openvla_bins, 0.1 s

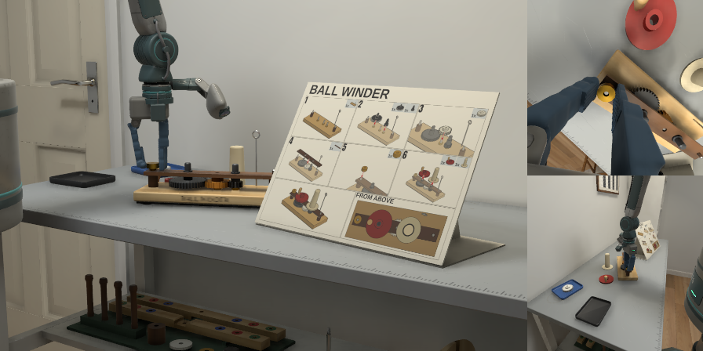R -229 -25 1790, 0 98 18, 99 -3 16, 27. Base. Camera 367, -1 -98 -18

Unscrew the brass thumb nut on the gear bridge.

128 128 128 128 128 128 41 128 128 128
